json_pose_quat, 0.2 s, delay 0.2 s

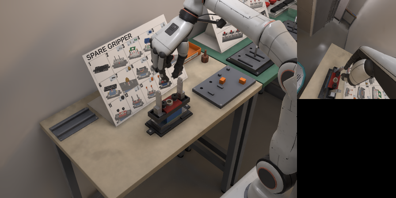R 489 69 235, 0 1 -100, 16 99 1, 6, tips 22 47 177, 22 86 178, 9 62 105, -14 57 94, -30 55 84. Base. Camera -169 690 942, 58 -46 -67, -65 -76 -4
{"arm": {"position": [0.489, 0.069, 0.235], "rotation": [0.000, 0.078, 0.997, 0.005], "gripper": 0.006, "thumb": [0.022, 0.047, 0.177], "index": [0.022, 0.086, 0.178], "middle": [0.009, 0.062, 0.105], "ring": [-0.014, 0.057, 0.094], "little": [-0.030, 0.055, 0.084]}, "base": [0.000, 0.000, 0.000]}

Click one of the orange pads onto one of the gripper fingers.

{"arm": {"position": [0.471, -0.009, 0.212], "rotation": [-0.002, 0.225, 0.974, 0.002], "gripper": 0.005, "index": [0.023, 0.085, 0.178], "middle": [0.009, 0.062, 0.106]}}
